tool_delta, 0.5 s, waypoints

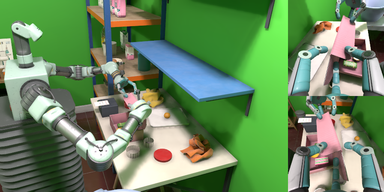R -13 656 1156, -3 48 88, 93 33 -15, 52, tips 0 -35 147, 29 17 147, -29 17 147. L -74 656 1326, 53 49 -69, -62 -34 -71, 51, tips 0 34 147, 29 -16 146, -29 -17 146. Base. Camera 846, 1 44 90, 100 -1 0

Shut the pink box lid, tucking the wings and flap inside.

R512492488483480495500t500501500i500500500m500500500 L512508488517480505501t500499499i501500500m500500500 B500500500
